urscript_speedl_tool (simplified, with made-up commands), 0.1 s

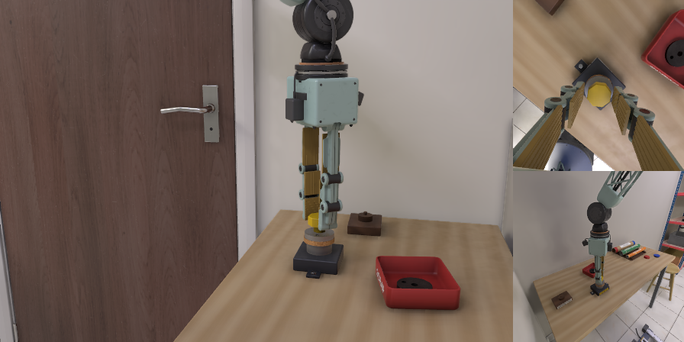R 110 289 906, 0 100 0, 35 0 -93, 51. Camera 391, 0 23 97, 100 1 0

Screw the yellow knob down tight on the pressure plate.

speedl(in_tool([0.000, -0.001, 0.000, 0.00, 0.00, -1.22]), a=5)
rq_move(182)
